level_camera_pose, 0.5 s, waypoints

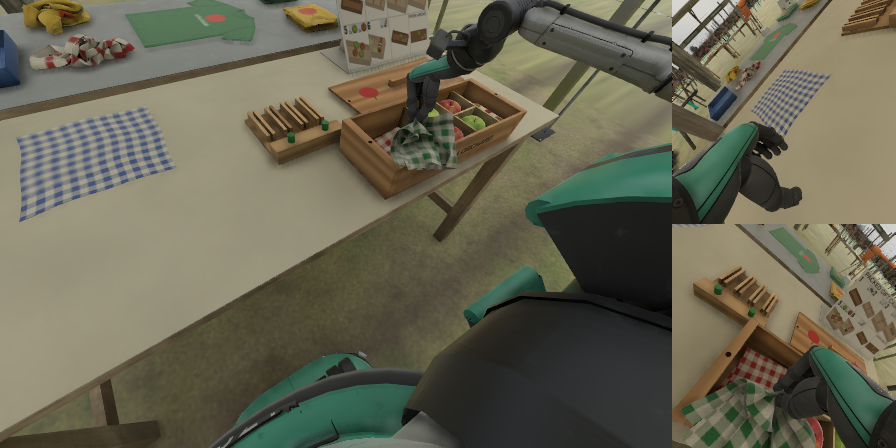R 196 319 511, 6 99 -9, -50 11 86, 0, tips 13 36 125, 21 49 125, 3 49 125, -12 47 122, -27 48 109. L -504 325 166, 1 100 -1, 23 -1 -97, 56, tips 15 -11 125, 21 -83 126, 4 -82 126, -12 -83 122, -28 -85 109. Base. Head -31 49. Camera 454, 6 82 57, 100 -7 0
R549580378506599491450511586000t500500500i500500500m500500500r500500500l500500500 L374581291501600499523499403056t500500500i500500500m500500500r500500500l500500500 B500500500 E500500

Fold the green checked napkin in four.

R551566373501600498446502584000t503522492i499491496m502496498 Lr500499500l501500500
